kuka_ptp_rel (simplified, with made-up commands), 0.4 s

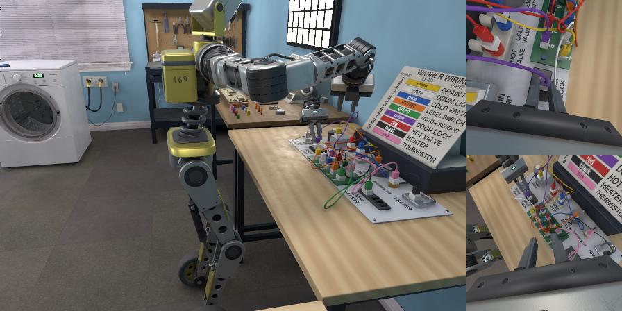R joints 100 86 -91 108 118 -72 -44, 413 -320 270, 26 52 -81, 90 -44 0, 28. L joints 67 22 -83 77 94 -57 -46, 484 -26 64, -2 -57 -82, -100 4 0, 17. Torso joints 452. Base. Camera -142 -1190 515, 21 90 -39, 97 -22 0

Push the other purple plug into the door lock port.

R: PTP_REL {A1 0.01, A2 -0.06, A3 0.01, A4 -0.09, A5 0.03, A6 -0.04, A7 -0.02}
L: PTP_REL {A1 -0.14, A2 -0.67, A3 -0.09, A4 -0.88, A5 -0.20, A6 -0.24, A7 -0.12}
L: GRIP(0.0)
